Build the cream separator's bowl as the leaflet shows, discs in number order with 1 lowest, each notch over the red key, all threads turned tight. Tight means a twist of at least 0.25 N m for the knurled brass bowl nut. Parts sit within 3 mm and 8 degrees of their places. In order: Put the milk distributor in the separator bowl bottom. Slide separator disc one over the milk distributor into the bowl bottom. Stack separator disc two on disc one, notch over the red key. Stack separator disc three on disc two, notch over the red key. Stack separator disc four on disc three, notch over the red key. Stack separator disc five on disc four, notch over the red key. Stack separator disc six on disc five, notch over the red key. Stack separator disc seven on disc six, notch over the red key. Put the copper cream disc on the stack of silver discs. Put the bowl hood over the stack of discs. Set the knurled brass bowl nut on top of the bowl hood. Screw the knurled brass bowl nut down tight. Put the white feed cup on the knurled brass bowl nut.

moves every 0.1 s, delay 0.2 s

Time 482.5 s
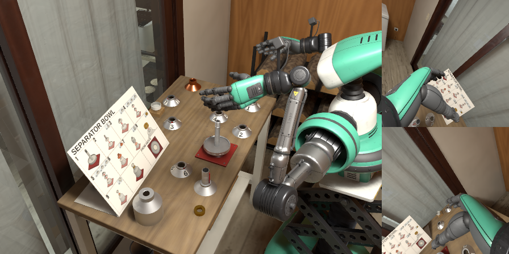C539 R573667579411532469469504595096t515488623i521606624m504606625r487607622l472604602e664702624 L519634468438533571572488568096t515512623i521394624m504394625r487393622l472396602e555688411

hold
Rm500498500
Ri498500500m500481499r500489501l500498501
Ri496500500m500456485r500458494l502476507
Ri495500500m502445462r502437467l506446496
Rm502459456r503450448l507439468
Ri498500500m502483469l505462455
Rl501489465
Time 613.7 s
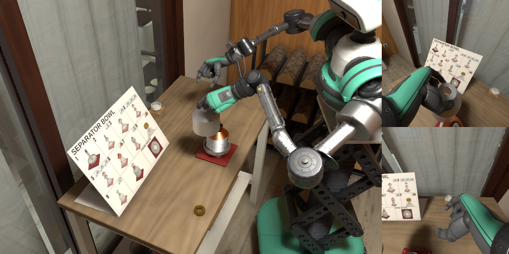C539 R512700578460577450421500562034t516513624i516580626m506543574r490540566l479539559e615663644 L514685521467575557587500550029t515483624i514423625m506455562r490458556l478459551e577676428

L517515520501507500500e501508507
L508516508501505500500
L502511501
L500504499500501500500
hold
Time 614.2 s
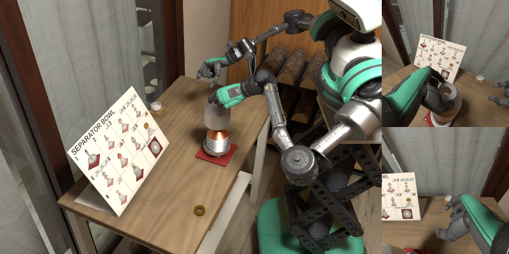C539 R512700578460577450421500562034t516513624i516580626m506543574r490540566l479539559e615663644 L524691533474575561592500539029t515483624i514423625m506455562r490458556l478459551e575680434

hold
hold
hold
L502507500
L505516500
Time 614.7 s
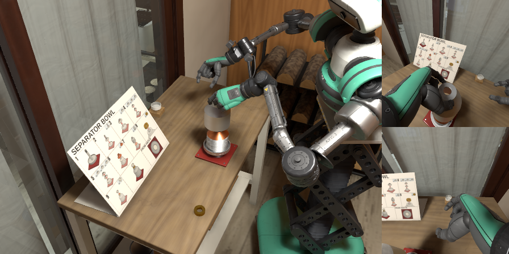C539 R512700578460577450421500562034t516513624i516580626m506543574r490540566l479539559e615663644 L524692533474575561592500539029t515483624i514423625m506455562r490458556l478459551e576681433

L504525500
L502530500
L501532499e509508496
L502530499e508506496
L501525499e507506498
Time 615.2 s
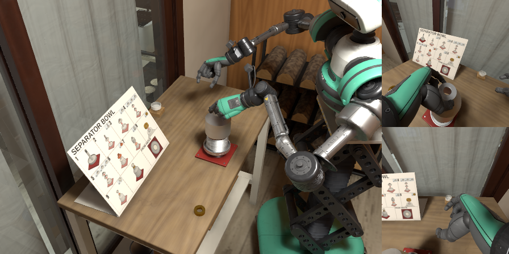C539 R512700578460577450421500562034t516513624i516580626m506543574r490540566l479539559e615663644 L525704533474575561592500539029t515483624i514423625m506455562r490458556l478459551e579685432

L501519500e506506499
L501514499e504504500
L501510500
L500511499
L501512500
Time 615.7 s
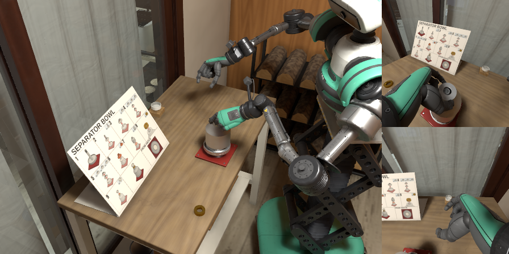C539 R512700578460577450421500562034t516513624i516580626m506543574r490540566l479539559e615663644 L525715533474575561592500539029t515483624i514423625m506455562r490458556l478459551e582688432

L501510500
L501508500
hold
hold
L501501500t501477495r499499500
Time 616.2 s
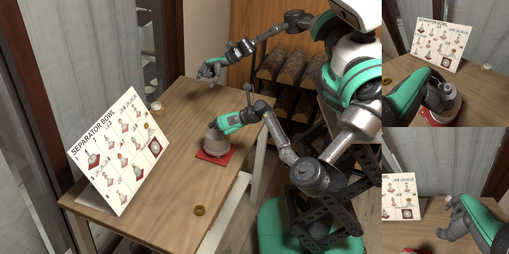C539 R512700578460577450421500562034t516513624i516580626m506543574r490540566l479539559e615663644 L525721533474575561592500539029t515483624i515423625m506455562r490458556l478459551e584690432

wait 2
L501502500t500488498i501512498
Lt501500500i500501500r501500500
Lt500501500i500499500
Lt500502500i500499500
Lt499502500i500499500
Lt500503500i500498500
Lt500508500i500492500m500501504r500502503l500501501
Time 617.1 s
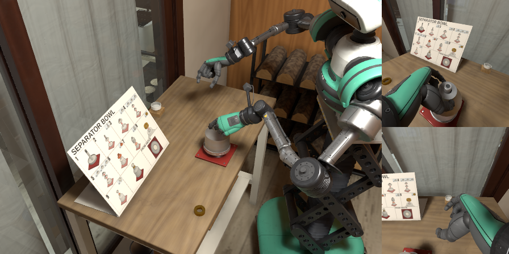C539 R512700578460577450421500562034t516513624i516580626m506543574r490540566l479539559e615663644 L525721533474575561592500539032t515485624i515420625m506455562r491457556l478459551e584690432

Lm500501506r499501504l501502505
Li501497500m500500507r499501503
Lm500500506r500501506
Li500501500m500500505l500500502
Lm500500504r500501505l500500502
L501495497r500500502
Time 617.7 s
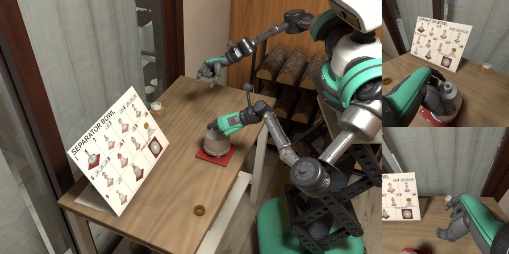C539 R512700578460577450421500562034t516513624i516580626m506543574r490540566l479539559e615663644 L525721533474575561592500539043t515493624i515414625m506456571r490460562l479461556e584690432

L503487491m500500501r500500501l500500502
L504481481
L505477470500498500500e507483473
L502482460501496500500l501500501e512480467
L496494453501494500500e519482466
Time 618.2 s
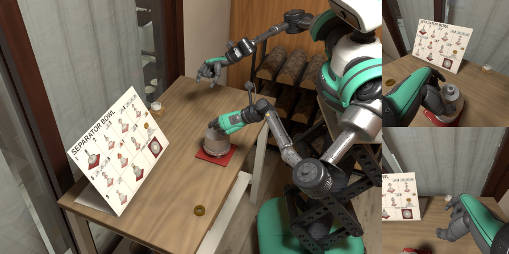C539 R512700578460577450421500562034t516513624i516580626m506543574r490540566l479539559e615663644 L526717529474575561592500539043t515493624i515414625m506456574r490460566l478461559e585688428

L491505450501493500500e523483468
L489510450501492500500e524483472
L489512451500492501500e523483475
L489514451500492501500e522483479
L489516451501491500500e520484482
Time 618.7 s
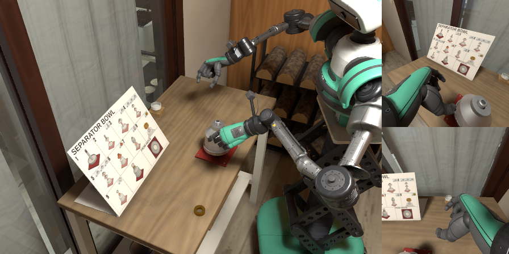C539 R512700578460577450421500562034t516513624i516580626m506543574r490540566l479539559e615663644 L523714505467574559587500549043t515493624i515414625m506456574r490460566l479461559e596678411

L489517451501491500500
L491520453500492500500
L491522454500492501500
L490526456500491501500
L491529458500491500500
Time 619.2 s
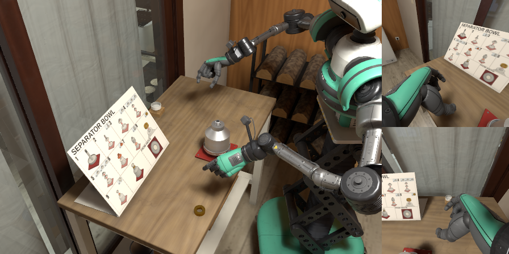C539 R512700578460577450421500562034t516513624i516580626m506543574r490540566l479539559e615663644 L517723479458573554579500562043t515493624i515414625m506456574r490460566l479461560e606670401

L492531461500492500500
R500500500 L493532465500493501500
L495529472500494501500
L497521481500495500500e498504502
L498511489500497500500
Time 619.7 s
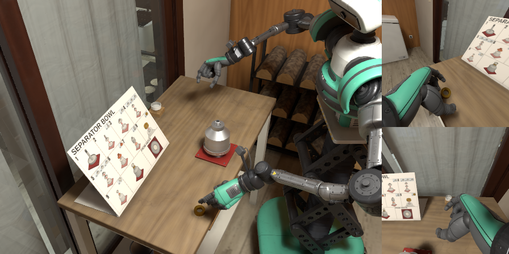C539 R512700578460577450421500562034t516513624i516580626m506543574r490540566l479539559e615663644 L512739456450572548569500573043t515493624i515414625m506456574r490460566l479461560e611670400

hold
L500501499500499500500
hold
hold
hold
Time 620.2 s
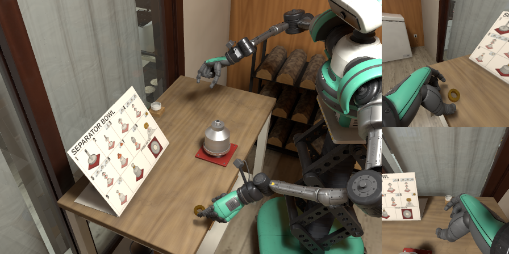C539 R512700578460577450421500562034t516513624i516580626m506543574r490540566l479539559e615663644 L511745451447572545565500576043t515493624i515414625m506456574r490460566l479461560e610672401

L495505505t499495500i500505500
L489510510
L487514512t500496500i500505500
L488515511t500496500i500504500
L492514507
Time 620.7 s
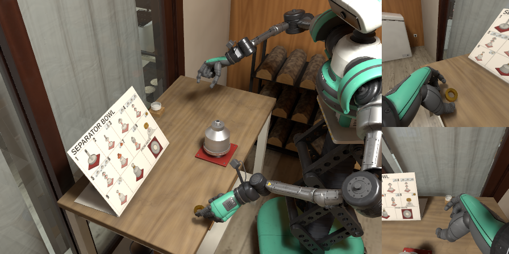C539 R512700578460577450421500562034t516513624i516580626m506543574r490540566l479539559e615663644 L508748453447572545565500576037t515489624i515418625m506456574r490460566l479461560e608675403

L497511503t500496500i500505500
L500507500t500499500i500501500
Lt501496500i501505500
Lt501500500i500498500
Lt500501500i500498500
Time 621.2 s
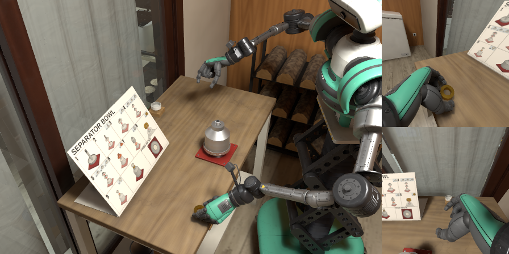C539 R512700578460577450421500562034t516513624i516580626m506543574r490540566l479539559e615663644 L505754455447572545565500576030t515485624i515423625m506456574r490460566l479461560e606681407

Lt500498500i500503500
Lt500495500i500505500
Li500505500
Lt500495500i500505500
Lt500496500i500505500
Lt500496500i500501500
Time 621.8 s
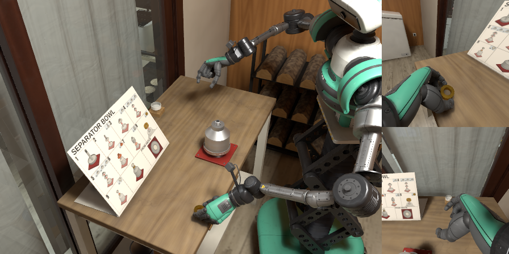C539 R512700578460577450421500562034t516513624i516580626m506543574r490540566l479539559e615663644 L505754456447572545565500576024t515480624i515427626m506456574r490460566l479461560e606681407

Lt500497499i500504499
Lt500493498i501509498m500500498r500499498l500500498
Lt500490498i501513497m500500497r500500497
L500499500m500500497l501500497
L500496500t501489498m500500497r500500497
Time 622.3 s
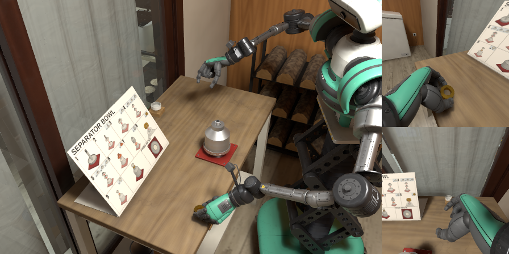C539 R512700578460577450421500562034t516513624i516580626m506543574r490540566l479539559e615663644 L505754456447572545565500576021t515479624i515429625m506456573r490459565l479461558e606681407

L500489501t501488498m500500497r500500497l501500498
L501481503499501500500m500500497r500500497l500500498
L503477511
L505475522500502500500m500500497r500500497l500500498
L508474533501504500500
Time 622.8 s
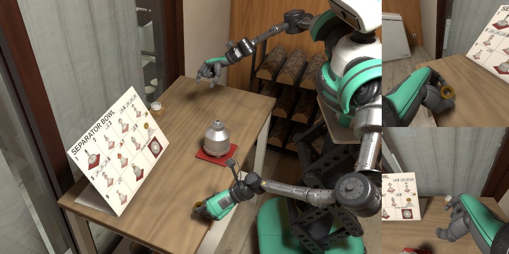C539 R512700578460577450421500562034t516513624i516580626m506543574r490540566l479539559e615663644 L505749457447572545565501576021t515478624i515429625m506456568r491460560l479461555e606679406

L510473541500505500500m500500497l500499498e492498502
L511472545500505500500m500500497r499499498l500499498
L511473546500505500500
L511473546500505500500
L511472545500505500500m500499499r500498499l500499499
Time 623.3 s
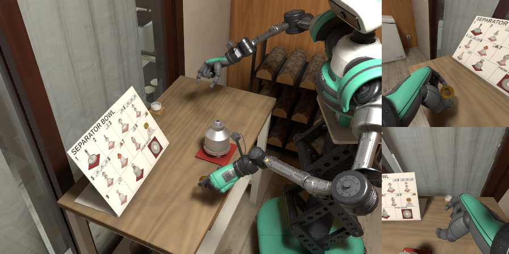C539 R512700578460577450421500562034t516513624i516580626m506543574r490540566l479539559e615663644 L511735477451572549571500571021t515479624i515429625m506456564r490460557l479460552e603678406

L511472545501506500500e484507515
L511473545501506500500e482507517
L511473546500505500500e480509521
L511474546500505500500e479510525
L511474546500505500500e478510527
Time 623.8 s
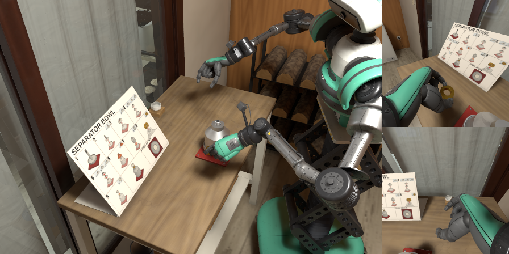C539 R512700578460577450421500562034t516513624i516580626m506543574r490540566l479539559e615663644 L517720501456572554577500564021t515479624i515429625m506455562r490458556l478459551e595682414

L512477547500506500500e479510531
L512485547500506500500e481510533
L511492543500505500500e484509533
L508502531501503500500e491508524
L505507518501502500500
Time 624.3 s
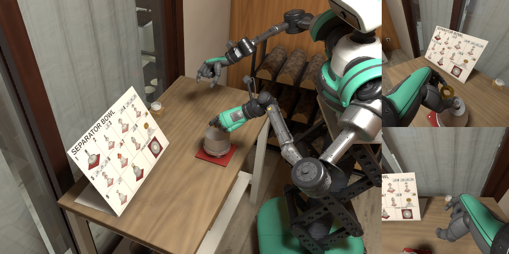C539 R512700578460577450421500562034t516513624i516580626m506543574r490540566l479539559e615663644 L523709526462572557583500556021t515479624i515429625m506455562r490458556l478459551e584688429

L503506507500502500500
L501502501
hold
hold
hold
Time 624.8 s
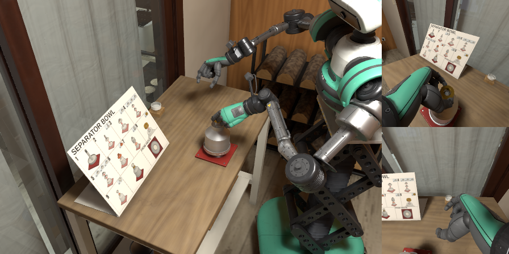C539 R512700578460577450421500562034t516513624i516580626m506543574r490540566l479539559e615663644 L525711533464572559585500553021t515479624i515429625m506455562r490458556l478459551e582690436

L499503499
L498506498501500500500
L498506498501501500500
L499504499500502500500
L499503499500506500500
L499502499500511500500
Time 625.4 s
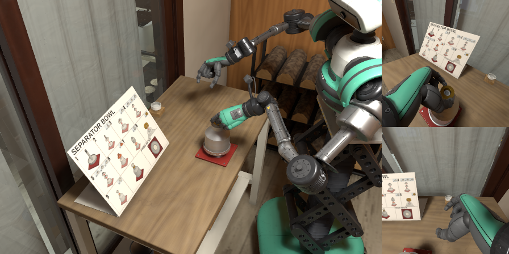C539 R512700578460577450421500562034t516513624i516580626m506543574r490540566l479539559e615663644 L524714533464572560586499552021t515479624i515430625m506455562r490458556l478459551e583691435

L498502499500515500500
L498502499500517500500
L498501499500518499500t498488498r500499500e500483482
L498501500500519499500
L498502500500519500500
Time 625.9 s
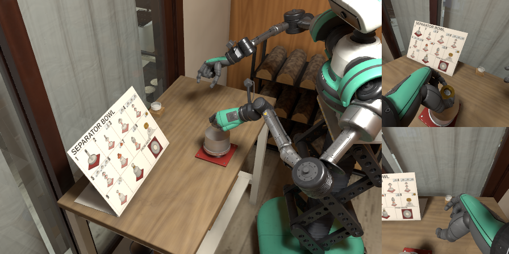C539 R512700578460577450421500562034t516513624i516580626m506543574r490540566l479539559e615663644 L524714533478572566595500531021t517479624i515430625m506455562r490458556l478459551e584687428

L498502500500518500500
L498502500500518499500
L498502500499519499500
L498502500499519500500
L498502500500518500500e489476497
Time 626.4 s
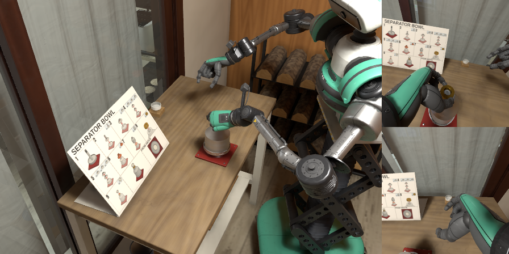C539 R512700578460577450421500562034t516513624i516580626m506543574r490540566l479539559e615663644 L524714533502572570600500497021t516479624i515430625m506455562r490457556l478459551e583678421

L498502500500517499500
L498501500500516499500
L498501500500513500500
L498501500500508500500
L499501499500504500500
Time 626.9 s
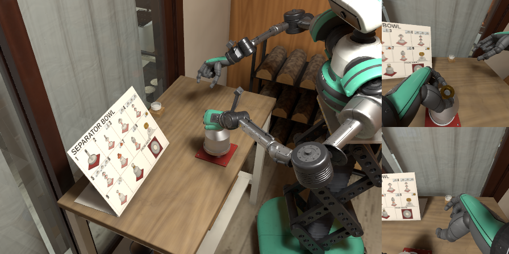C539 R512700578460577450421500562034t516513624i516580626m506543574r490540566l479539559e615663644 L524714533523572566594500467021t516479625i515430625m506455562r490457556l478459551e577666420

hold
Lt497487497
hold
hold
Lt499494499i501505499
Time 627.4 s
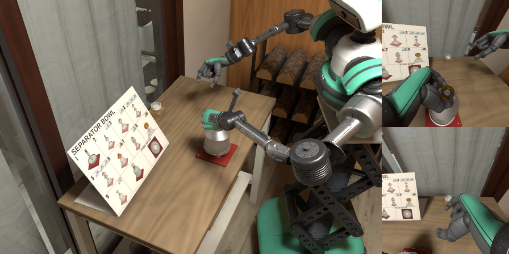C539 R512700578460577450421500562034t516513624i516580626m506543574r490540566l479539559e615663644 L524714533527572564592500462021t516479625i515430625m506455562r490457556l478459551e576664421

L500500499499500500500t501500500i500501500
Lt500501500i500499500
L500499500498499501500t500502500i500499500
L501499501495497502500t500502500i500498500
L502498502492495503500t500503500i500497500
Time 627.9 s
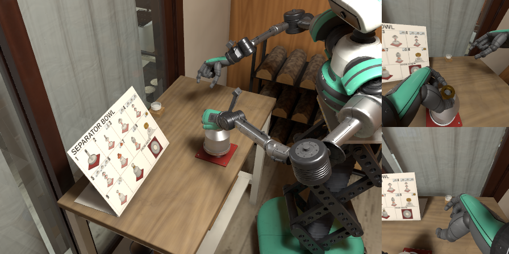C539 R512700578460577450421500562034t516513624i516580626m506543574r490540566l479539559e615663644 L523714533526572564592500462024t516481625i515429625m506455562r490457556l478459551e576664421

L503499502489493504500t499505500i500494500m500501504r500502503l500500502
L503499502487491504500i500494500m500502507r500503504l500501503
L502498503486491504500t499502500m500501509r500502506l501502506
L501498503486491504500
L501499502486490504500m500500505l500500503e487495517
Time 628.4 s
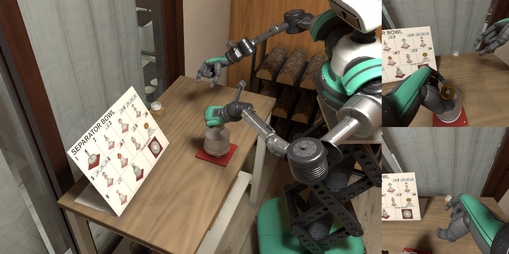C539 R512700578460577450421500562034t516513624i516580626m506543574r490540566l479539559e615663644 L524714533515584552596499474031t516486625i515422625m506457568r490459559l478459553e575664423

L501499502486490503500r500500502l500500502
L501499503485491502500m500500502r500500502l500500502
L501499503485491502500r500500502
L501499502485490501500r500500502
L501499502485490501500l500500501
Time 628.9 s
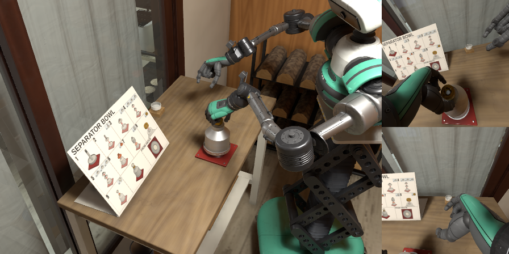C539 R512700578460577450421500562034t516513624i516580626m506543574r490540566l479539559e615663644 L524714534503596529600500491032t515486625i515421625m506457574r490460564l479461558e568662432

L501500503486491500500
L501500503487492500500
L501499502490494500500
L501499501493494500500
L500500500497484499500e496499520
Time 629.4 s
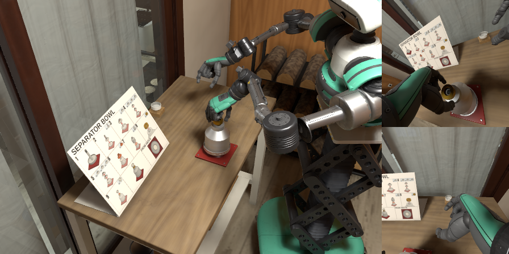C539 R512700578460577450421500562034t516513624i516580626m506543574r490540566l479539559e615663644 L524714534499600505600501508032t515486625i515421625m506457574r490460566l478461560e562660447

L500500499499472500500
L500499500500464500500
L501500500500462500500e498503534
L501500500500465500500e497492531
L500499500500472501500e498487525
